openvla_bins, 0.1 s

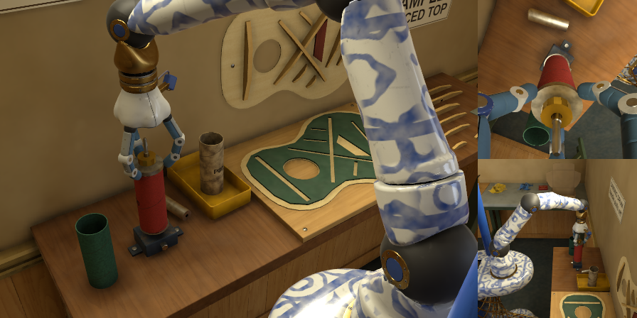R -161 3 840, -2 81 59, 59 48 -65, 52, tips 0 -33 146, 29 16 146, -32 18 147. Base. Camera 706, 2 -81 -59

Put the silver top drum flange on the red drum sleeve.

128 125 126 128 128 128 92 128 128 128 128 128 128 128 128 128 128 128 128
